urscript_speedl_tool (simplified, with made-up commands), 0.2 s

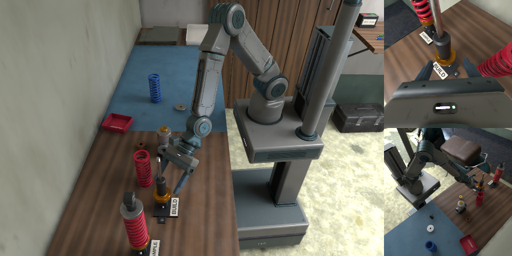R -82 766 602, -48 67 -57, -77 -1 63, 76. Base. Camera 1662, 0 65 76, 100 0 0

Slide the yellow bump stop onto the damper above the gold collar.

speedl(in_tool([-0.102, 0.057, -0.142, 0.37, -0.57, -0.37]), a=5)
rq_move(79)
set_base([0.000, 0.000, 0.00])
